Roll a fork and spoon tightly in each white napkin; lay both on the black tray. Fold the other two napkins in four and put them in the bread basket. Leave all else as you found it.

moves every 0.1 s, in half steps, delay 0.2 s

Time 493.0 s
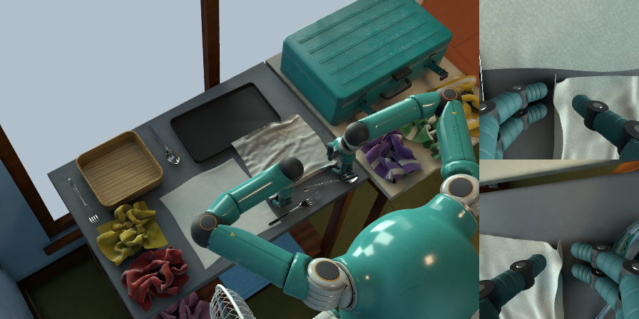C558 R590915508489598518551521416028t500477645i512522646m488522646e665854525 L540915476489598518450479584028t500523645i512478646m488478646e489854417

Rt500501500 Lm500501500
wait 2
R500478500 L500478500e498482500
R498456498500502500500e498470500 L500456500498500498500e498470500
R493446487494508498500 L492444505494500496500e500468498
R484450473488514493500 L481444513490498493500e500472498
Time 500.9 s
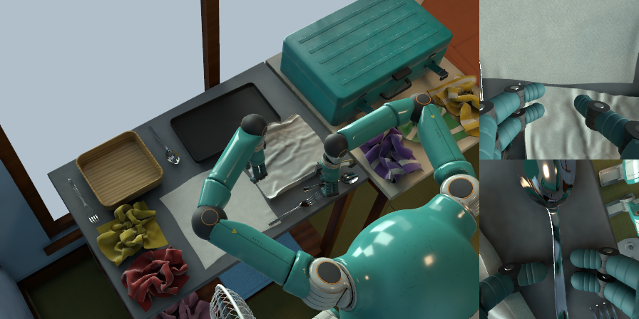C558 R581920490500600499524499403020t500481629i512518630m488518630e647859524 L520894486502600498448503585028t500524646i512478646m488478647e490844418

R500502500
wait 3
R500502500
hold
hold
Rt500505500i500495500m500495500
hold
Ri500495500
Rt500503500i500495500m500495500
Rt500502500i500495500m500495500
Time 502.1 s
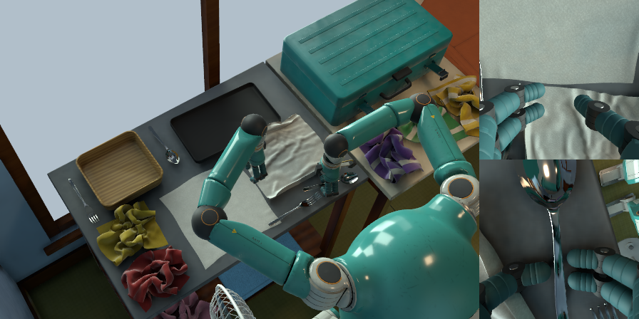C558 R581921490500600499524499403012t500485629i512514630m488514630e647860524 L520894486502600498448503585028t500524646i512478646m488478647e490844418

Rt500503500i500495500
Rt500503500i500495500m500495500
Rt500498500i500495500m500501500
Rt500500499i500499499m500499499
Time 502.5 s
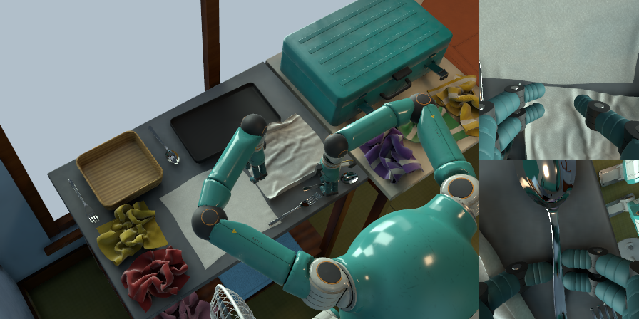C558 R581921490500600499524499403006t500487629i512509631m488510631e647860524 L520894485502600498448503585028t500524646i512478646m488478647e490844418

R500502500t500502498i500499498m500498498
Rt500505497i500499498m500496498
Rt500505498
Ri500498499
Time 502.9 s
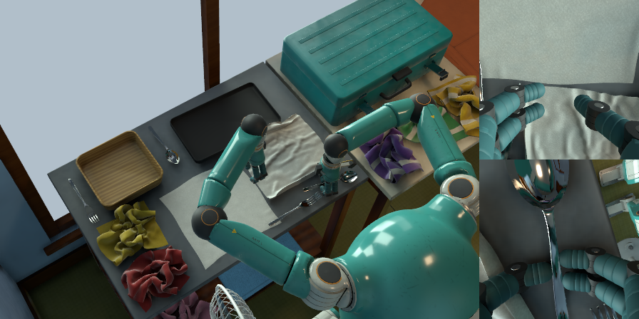C558 R581921489500600499524499403005t500487629i512508630m488510630e647860524 L520894486502600498448503585028t500524646i512478646m488478647e490844418

Rt500502500i500497500
R500502500t500502500i500497500m500498500
Rm500498500
Rt500502500m500498500
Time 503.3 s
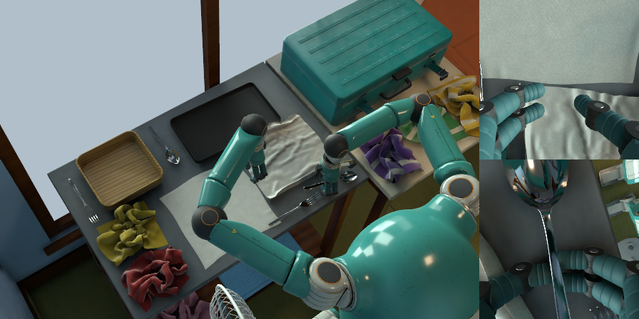C558 R581921489500600499524499403000t500491627i512506629m488507629e647860524 L520894486502600498448503585028t500524646i512478646m488478647e490844418

R500502500t500502500i500498500m500498500
Rm500498500
Rt500502500i500498500m500498500
hold
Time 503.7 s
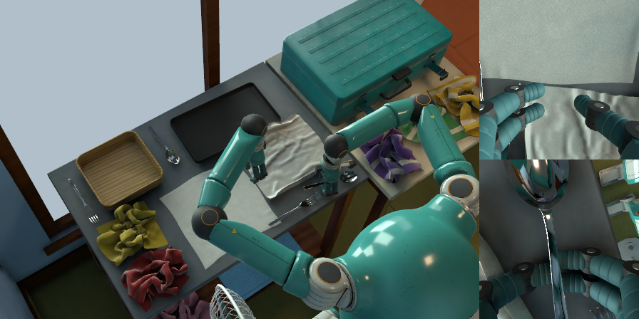C558 R581921489500600499524499403000t500493627i512504629m488505629e647860524 L520894485502600498448503585028t500524646i512478646m488478647e490844418

Ri500498500m500498500
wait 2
Rt500502499
hold
Rm500498499
R500500502
hold
Ri500498499
R500502500
hold
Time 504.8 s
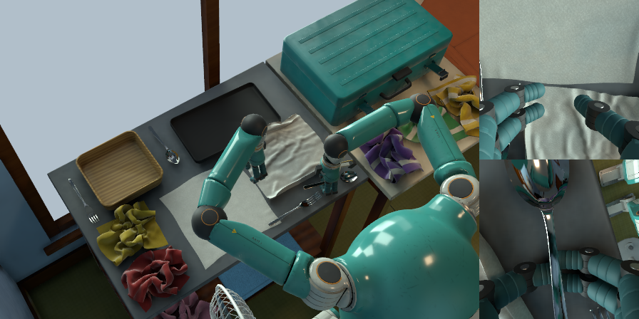C558 R581921490500600499524499403000t500493628i512503629m488503629e647860524 L520894486502600498448503585028t500524646i512478646m488478647e490844418

hold
R500492500t500503499i500497499m500498499
R500486500t500505497i500496498m500496498
R500482500
R500480500t500505497i500496498
R500480500
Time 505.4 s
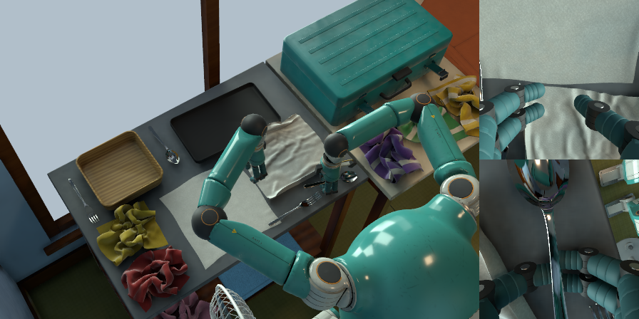C558 R581920490500600499524499403000t500494628i512502629m488503629e647859524 L520894486502600498448503585028t500524646i512478646m488478647e490844418

R500482500
R500490500
R500496500m500496498
hold
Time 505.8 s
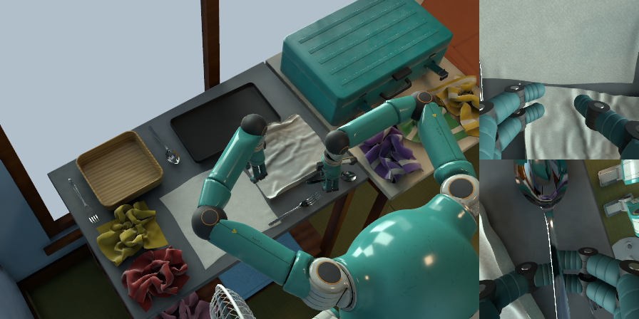C558 R581916489500600499524499403000t500495627i512502629m488502629e647857524 L520894486502600498448503585028t500524646i512478646m488478647e490844418

hold
R498506500500498494500
R498512500503498488500
R496516498503498486500
R498516500503500486500
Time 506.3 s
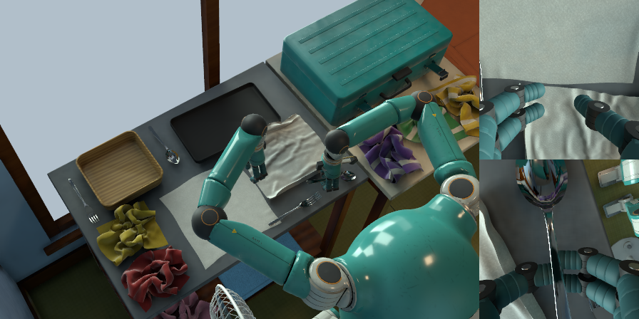C558 R581916490502600499524498403000t500495627i512502629m488502629e646857524 L521894486502600498448503585028t500524646i512478646m488478647e490844418

R498516500503500486500
R498514500505500486500
hold
hold
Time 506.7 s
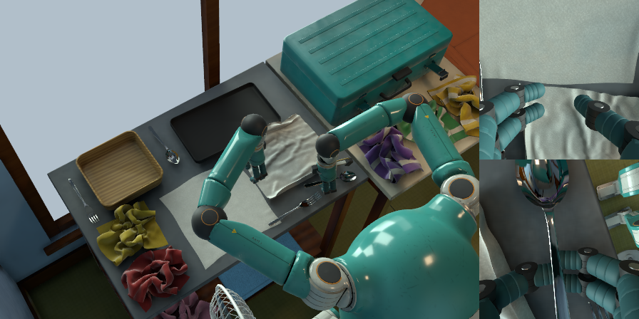C558 R581919489512599501525498403000t500495627i512502629m488502629e639858522 L520894486502600498448503585028t500524646i512478646m488478647e490844418

R500500500500500500500
hold
hold
Rt500500499i500501500m500501500
Rt500492502i500510501m500510501
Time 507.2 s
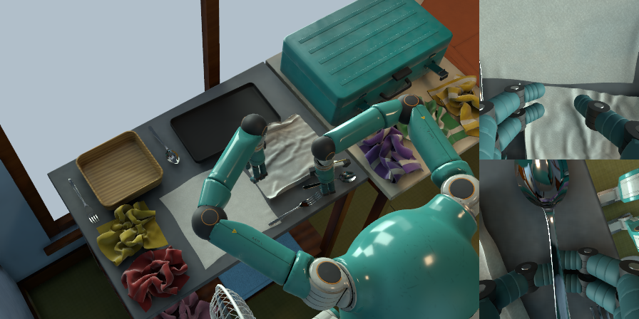C558 R581920489516599502525498403000t500495627i512502629m488502629e637858521 L520894486502600498448503585028t500524646i512478646m488478647e490844418

Rt500486504i500515502m500515502
Rt500487502i500515501m500515501
Rm500510501
hold
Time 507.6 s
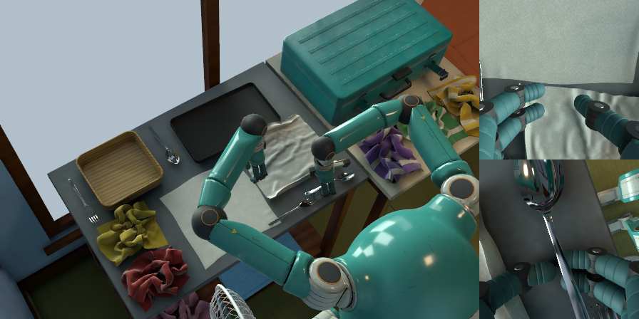C558 R581920489516599502525498403008t500486630i512511630m488511630e637858521 L520894486502600498448503585028t500524646i512478646m488478647e490844418

hold
hold
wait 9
R500498500502498502500
R500498500506498504500
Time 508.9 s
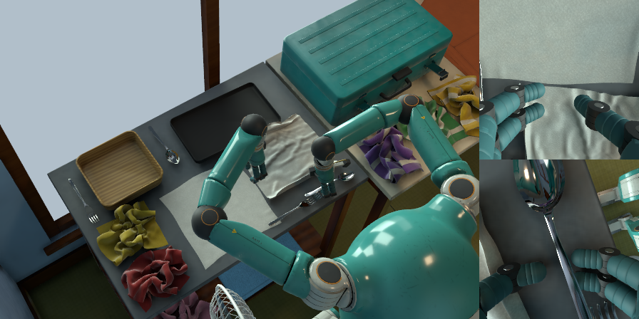C558 R581920489516599502525498403021t500480629i512519630m488519631e637858521 L520894486502600498448503585028t500524646i512478646m488478647e490844418

R500498500510498507500
R500498498512498507500
R500498498513496509500
R500498498513496509500
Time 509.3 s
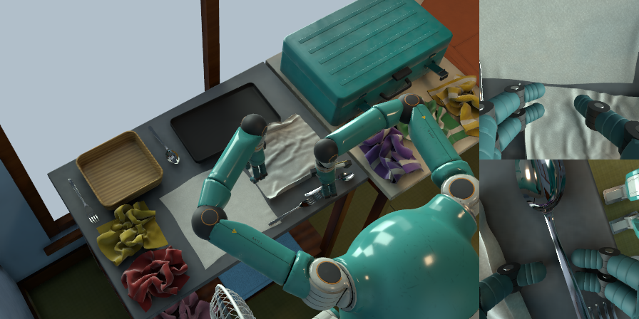C558 R580920489512599507526504404021t500480629i512519630m488519631e637858522 L520894486502600498448503585028t500524646i512478646m488478647e490844418

R502498500512498507500
R502498500508500505500
R500500500
hold
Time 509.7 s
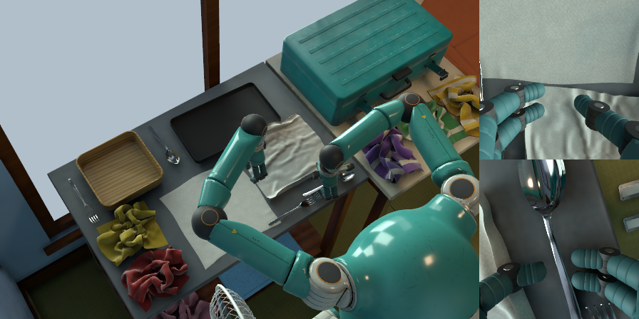C558 R580919489506598517528514405021t500480629i512519630m488519631e637857522 L520894486502600498448503585028t500524646i512478646m488478647e490844418

hold
Rt500506500i500495500m500495500
hold
Rm500495500
Rt500503500i500495500m500495500
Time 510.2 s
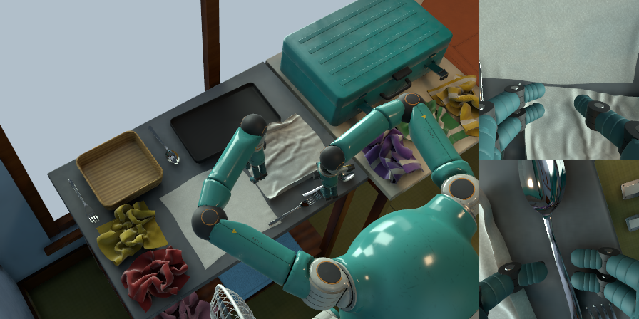C558 R580919489506598517527515405017t500483629i512517630m488517631e637857522 L520894486502600498448503585028t500524646i512478646m488478647e490844418

Rt500503500i500495500m500495500
Ri500495500m500495500
Rt500503500i500495500m500498500
Rt500498500i500495500m500500499
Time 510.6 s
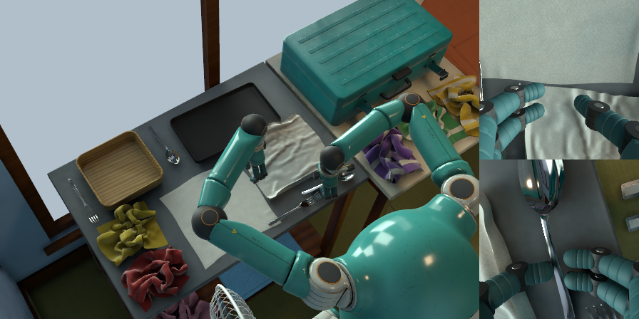C558 R580919489506598517527515405007t500487630i512511630m488512631e637857522 L520894486502600498448503585028t500524646i512478646m488478647e490844418

Ri500495500
Rt500501499i500500499m500498499
Rt500504498i500500499m500496499
Rt500505498
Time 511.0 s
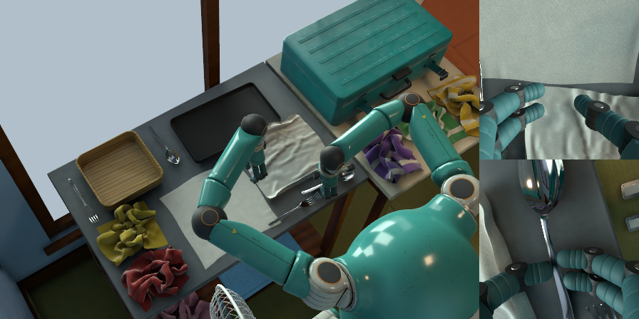C558 R580919489506598517527515405006t500486630i512506631m488511630e637857522 L520894486502600498448503585028t500524646i512478646m488478647e490844418

hold
hold
Ri500499499m500496498
hold
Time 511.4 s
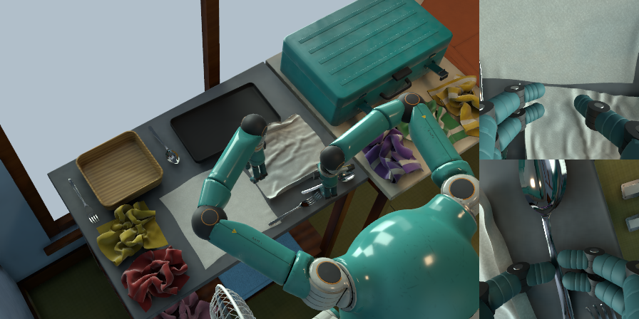C558 R580919489506598517527515405003t500488629i512507630m488510631e637857522 L520894485502600498448503585028t500524646i512478646m488478647e490844418

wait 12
Rt500501500m500498499
Rt500501500m500499500
Rt500498500i500502500m500502500
Rt500497500i500503500m500503500
Rt500495500i500505500m500504500
Rt500493501i500508501m500506500
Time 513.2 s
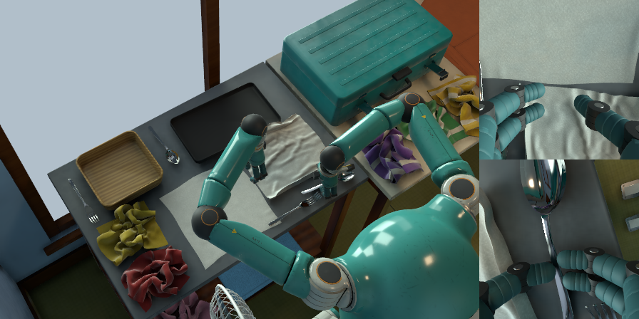C558 R580919489506598517527515405004t500488629i512507629m488511631e637856522 L520894485502600498448503585028t500524646i512478646m488478647e490844418

Rt500496501i500507501
Ri500506501
hold
hold
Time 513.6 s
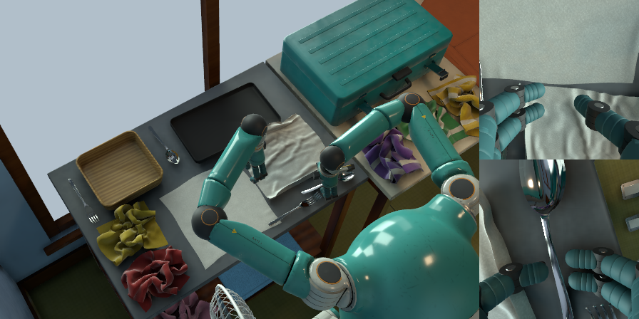C558 R580919489506598517527515405016t500482629i512514630m488516631e637857522 L520894486502600498448503585028t500524646i512478646m488478647e490844418

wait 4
R500500500498498498500
R500500500494494496500
R498500500490492493500
R498502502489494491500
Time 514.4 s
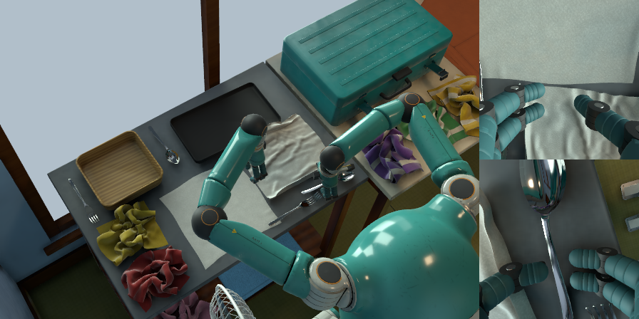C558 R580919489506598517528514405018t500482630i512517630m488517631e637857522 L520894486502600498448503585028t500524646i512478646m488478647e490844418

R500504502487494491500
R500504502488494493500
R500504500488492493500
R500504498489492491500
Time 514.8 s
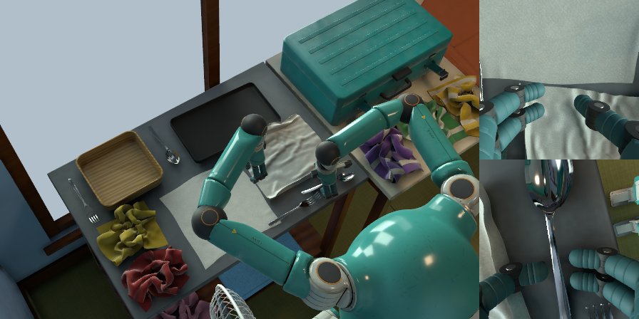C558 R580919489511599509533505406018t500482630i512517630m488517631e637857522 L520894486502600498448503585028t500524646i512478646m488478647e490844418

R500504500490496493500
R500502500496498498500
hold
hold
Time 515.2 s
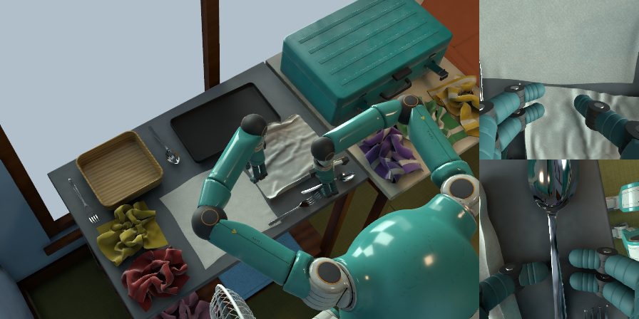C558 R580920489516599502538495408018t500482629i512517630m488517630e637859521 L520894485502600498448503585028t500524646i512478646m488478647e490844418

Rt500506500i500495500m500496500
hold
R500502502
Rt500503500i500495500m500496501
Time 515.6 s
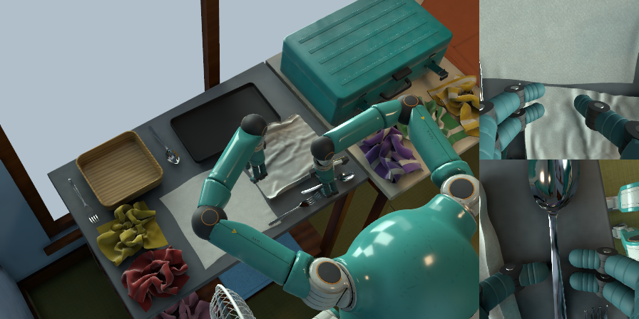C558 R580920489516599502538495408016t500483629i512516630m488516630e637859521 L520894486502600498448503585028t500524646i512478646m488478647e490844418

Rt500503500i500495500m500496501
Ri500495500m500496501
Rt500499500i500499500m500500501
Rt500501498i500499498m500500499
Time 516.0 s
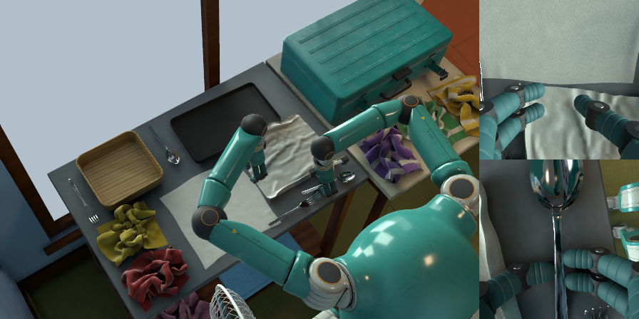C558 R580920489516599502538495408006t500488630i512511631m488512630e637859521 L520894485502600498448503585028t500524646i512478646m488478647e490844418

Rt500503497i500498498m500498499
Rt500504497i500497498m500498499
R500500500t500504498
Rm500497500
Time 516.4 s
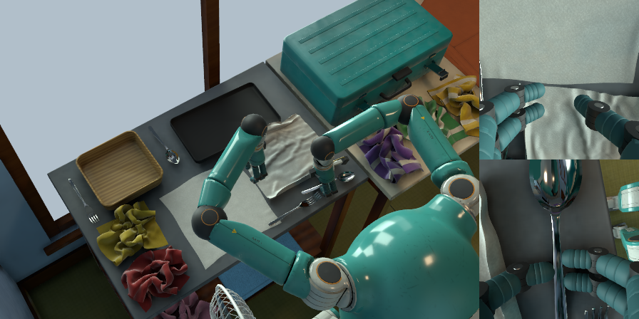C558 R580920489516599502538495408006t500488629i512510630m488511630e637859521 L520894485502600498448503585028t500524646i512478646m488478647e490844418

Ri500497499
hold
Ri500496499m500497499
hold
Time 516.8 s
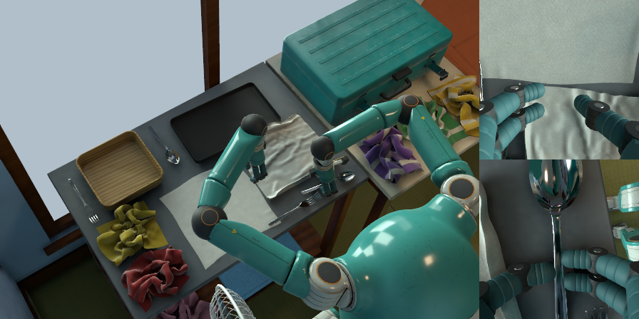C558 R580920489516599502538495408004t500489629i512510630m488511630e637859521 L520894485502600498448503585028t500524646i512478646m488478647e490844418

hold
hold
hold
hold
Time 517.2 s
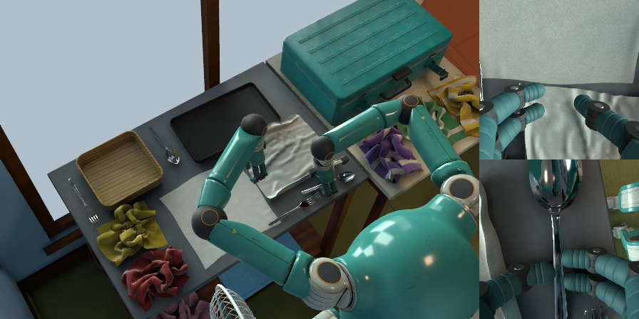C558 R580920489516599502538495408004t500489629i512509631m488510630e637859521 L520894486502600498448503585028t500524646i512478646m488478647e490844418

Lt500502501i500497501m500498501
Lt500515504i500485504m500485504
Lt500531505i500471504m500467504
Lt500545500i500457500m500459500
Li500460496m500462496
Li500473496m500475495
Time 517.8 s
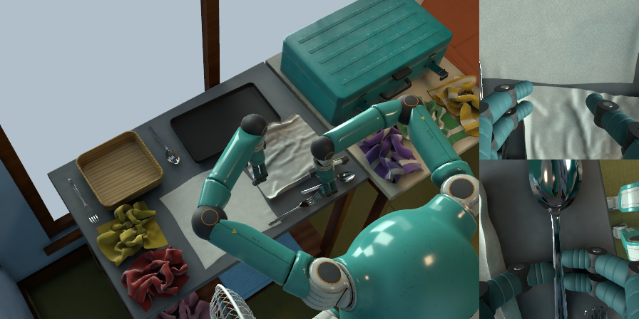C558 R580920489516599502538495408004t500489629i512509631m488510630e637859521 L520894485502600498448503585067t500543650i512460651m488458651e490844418

Lt500511497
Lt500506498i500496499
hold
R500498502 L497500492t500493499i500508500m500508500
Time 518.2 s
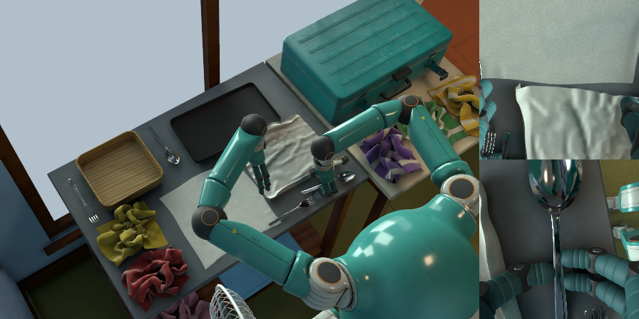C558 R580920489516599502538495408004t500489629i512509631m488510630e637859521 L520894485502600498448503585126t500573647i512426647m488427647e490844418

R500494502 L492500477t500488500i500512500m500512500
R500488500 L491500465m500512500
R500482498 L493500463t500491499i500510499m500510499
R500476500e498480500 L497500466498500500500t500493499i500510499m500511499
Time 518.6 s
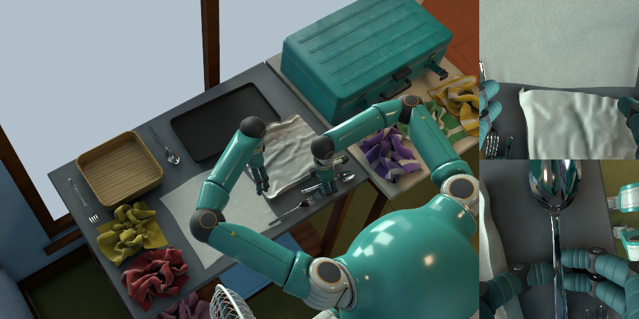C558 R580920490516599502538495408004t500489629i512509631m488510630e637858521 L519894482502600498448503585113t500566646i512435647m488436647e489844416

R498466502t500503500i500496498m500497499 L500500468t500494500i500511500m500511500
R498462502t500501500i500499499m500499500 L504500468t500494500i500512500m500512500
R496460502t500500501m500500501 L510502469t500493500i500512498m500513496
R491464507498498498500 L514502469t500492500i500512494m500512492
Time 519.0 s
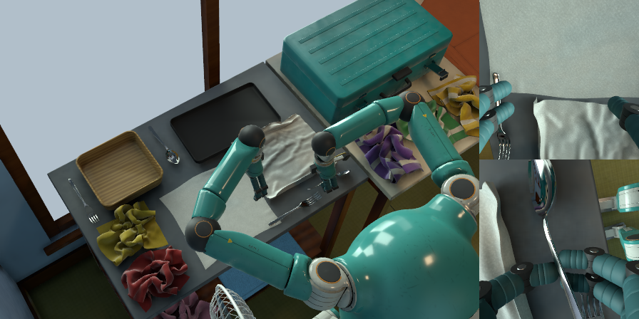C558 R580913490516599502538495408000t500491628i512506630m488508629e637855522 L519894475502600497448503585093t500558646i512447647m488448646e487844410

R485470517498496498500 L521502467500500498500t500492500i500512488m500513486
R476480526500494500500t500501500i500500501 L527504468t500492498i500512486m500512487
R467488534500494500500m500499500 L533506468500500498500t500491495i500511490m500511492
R461492539500494500500 L535508469500500498500t500491491i500511494m500510496
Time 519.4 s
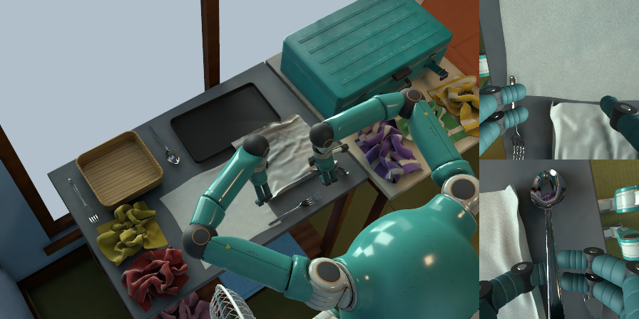C558 R578906492517599501540494408000t500491629i512506629m488508630e636851521 L523895468502600497448504585068t500549646i512463639m488465636e485843405

R455498543500492500500i500499500 L537510469500500496500t500490488i500510498m500511499
R449502540500492500500 L538512475t500489488m500506499
R443504540502492500500 L536512481502500498500t500490492i500505500m500505500
R443504538502492500500t500501500i500499500m500499500e454494478 L533514487502500498500t500492496i500505500m500504500
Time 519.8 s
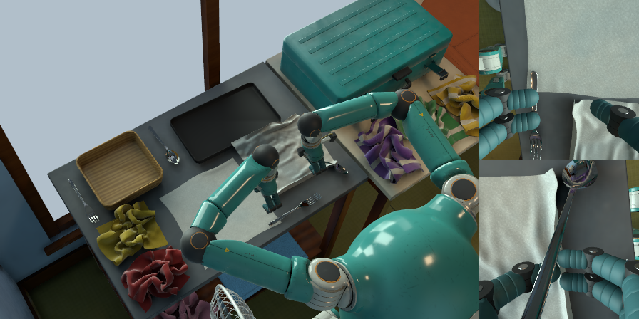C558 R569905501517599501545494411000t500492628i512506630m488507630e631850520 L530897461504600498448504585043t500536635i512476631m488477631e484844402

R446506530502492500500e456494477 L531516492t500494499
R452506522502494502500i500499500 L532518498500500496500t500495500m500502500
R461512517500496502500t500502499i500498499m500498499 L534520503t500493500
R469514514t500502499i500498499 L536520505
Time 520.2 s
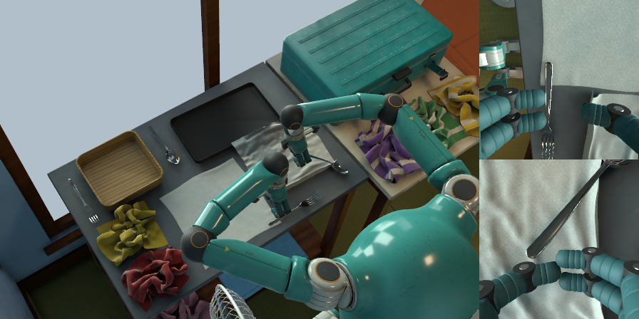C558 R557906508518598503549494413000t500493628i512505630m488507630e621850515 L537900459505600499448504585028t500527629i512481631m488482630e484845404

R481510507t500503499i500497499m500498499 L524514504t500495500
Rm500498499 Lt500499499i500502499m500502499
Rt500502499 Lt500501500i500501500m500500501
R500500500500500500500 L500500500t500499500i500501500m500501500
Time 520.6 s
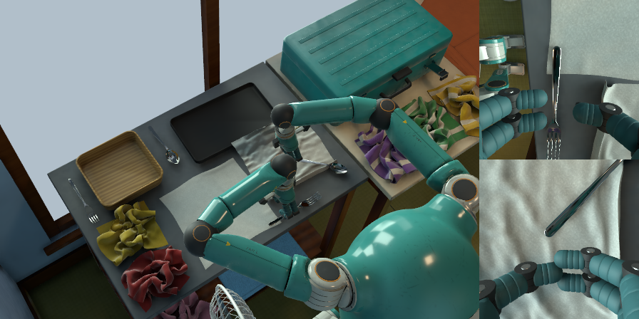C558 R552908510517599503550493414000t500494628i512504630m488505629e616851511 L543903460506600499448504585021t500520630i512482631m488482630e486848408

Rt500500501i500499500m500500501 Li500499500m500499500
hold
Rt500499502i500500501m500501502
Rt500491508i500507506m500507506
Rt500468519i500532519m500533519
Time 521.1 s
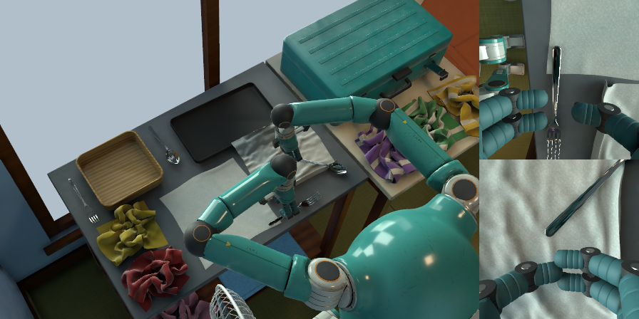C558 R551908510517599503551494414000t500494629i512504630m488505630e615851511 L543903460506600499448504585020t500519629i512482630m488482630e486848408

Rt500443518i500550519m500555518
Rt500442509i500551512m500554511
Rt500461500i500543500m500542499
Ri500526496
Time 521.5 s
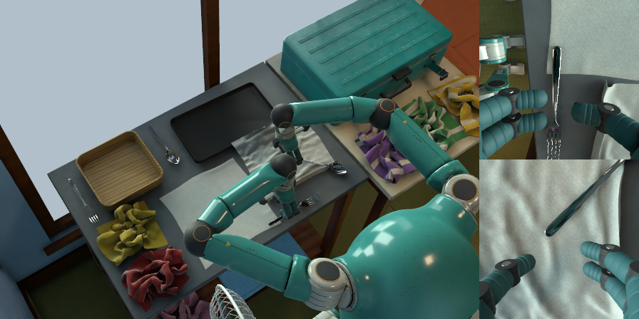C558 R552908510517599503551494414068t500456650i512539650m488543650e615851511 L543903460506600499448504585020t500519629i512482630m488482630e486848408

Rt500492497i500515496
hold
R504498498500502500500t500503499i500497499m500496500 L502500500
R516488497498508502500t500513500i500489500m500489500 L506504502
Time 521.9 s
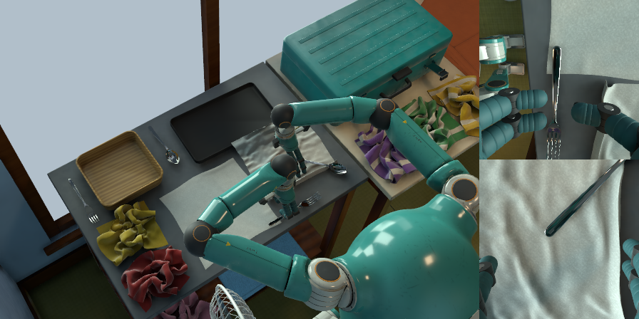C558 R552908510517599503551494414126t500427646i512572647m488573647e615851511 L543903460506600499448504585020t500519629i512482630m488482630e486848408

R530482496496514502500t500513500i500489500 L512506505
R536480497496516502500t500510499i500489499m500490499 L516508505
R536482497496518502500t500506499i500490499m500491499 L514508505498500500500
R535484495496518502500t500505500i500489500m500490500 L512508505
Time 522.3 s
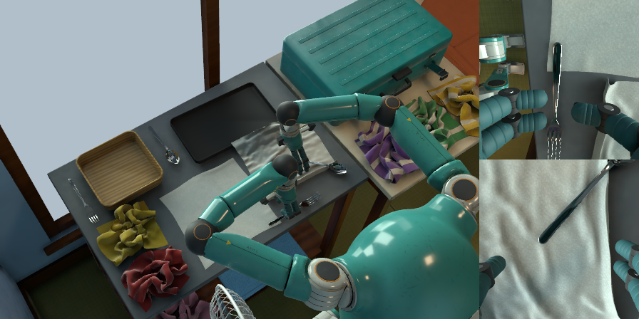C558 R556906509516599500544493411107t500438646i512562647m488563647e619850514 L545904460506600499448504585020t500519629i512482630m488482630e486848410

R535486495494518502500t500505500i500488500m500489500 L512508505
R537490495494516502500t500506500i500488500m500488500 L512508505
R539494495496518502500t500507500i500488500m500489500 L510508505500500502500
R539498493496522504500t500508500i500489500m500489500 L510508505
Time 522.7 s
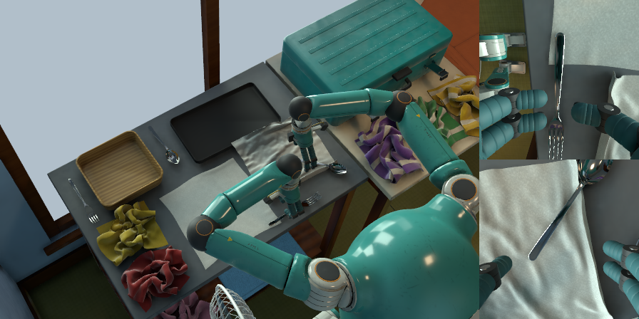C558 R563902508514599495532491406088t500445646i512549647m488551647e627850518 L548906461506600498448505585020t500519629i512482630m488482630e487850413

R541498493494524504500t500508500i500495500m500490500 L510508505
R545500493494524504500t500508500i500495500m500495500 L508508503498500500500
R547500492494526504500t500509500m500496500e559498515 L508508503
R547500492494526504500t500508500 L508508503
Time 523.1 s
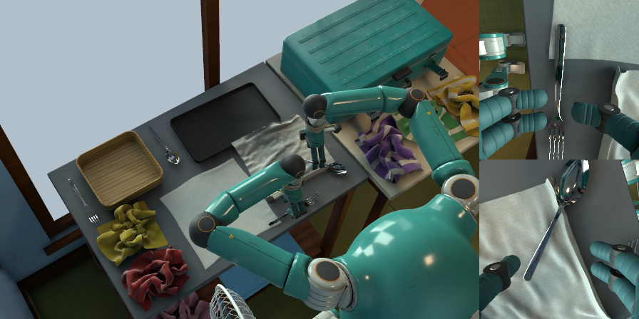C558 R572902507510599490517488402068t500453646i512538647m488539647e638851522 L550908462505600498448505585020t500519629i512482630m488482630e489851416

R547500492494526504500t500501500i500496500m500496500 L506508502
R543500491496526506500t500501500i500499500m500499500 L506508502
R539500493496526506500t500502500i500498500m500498500 L506508502
R535500495494524504500t500501500i500501500m500501500 L506508502
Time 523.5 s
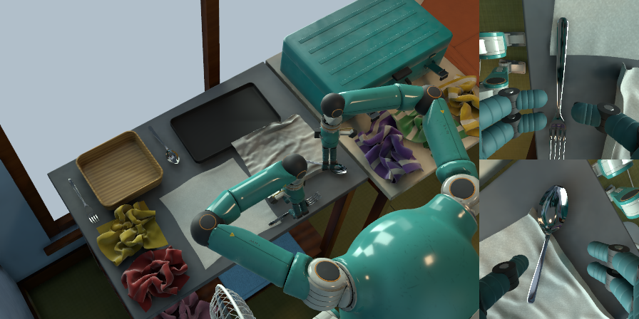C558 R582902505504599485498485401058t500460646i512535647m488536647e650851524 L551909463506600497448505585020t500519629i512482630m488482630e489852417

R530502496494522504500t500503500 L506508502
R524502498496518502500 L506510502
R522504498498512500500 L504510502
R520508498498510502500 L504508502
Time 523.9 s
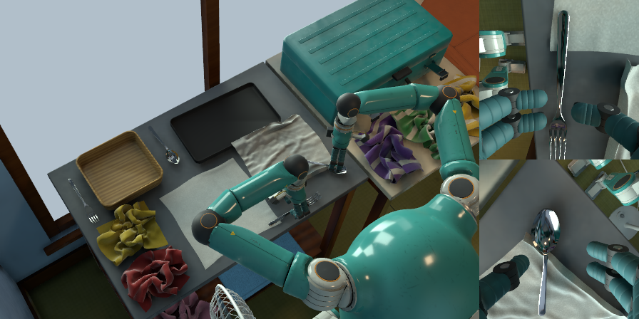C558 R589902503498598481482481404056t500462646i512535647m488536647e662851525 L552911463506600497448505585020t500519629i512482630m488482630e490853419

R518510497498510502500 L504508502
R518512497500510502500 L504508500
R514514497500508502500 L502508500
R512516499498508500500 L502508500
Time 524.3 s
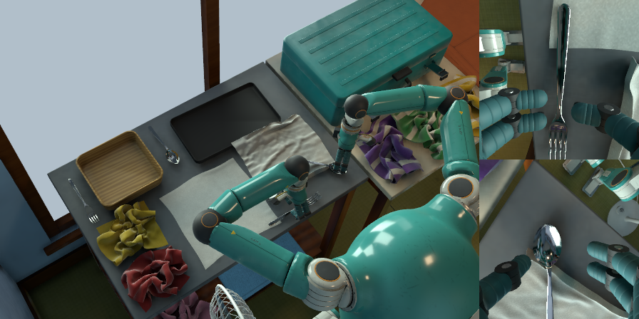C558 R593904503495598480474480406056t500463646i512536647m488536647e668852525 L553913464506600497448505585020t500519629i512482630m488482630e491854420

R508514501498508500500 L502508502
R504508500
hold
hold
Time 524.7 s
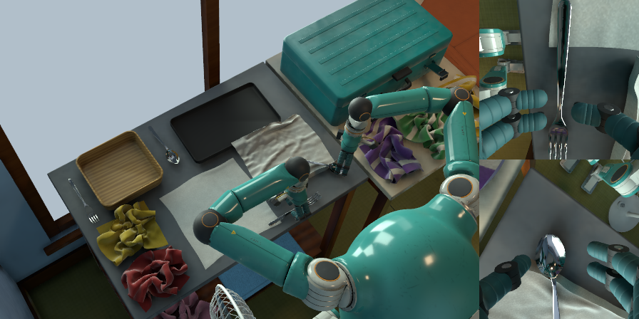C558 R595907502493598480469479407056t500463646i512536647m488536647e672853524 L554915464506600497448505585020t500519629i512482630m488482630e491855420

R498514502
R496526502
R496528502
R498522502
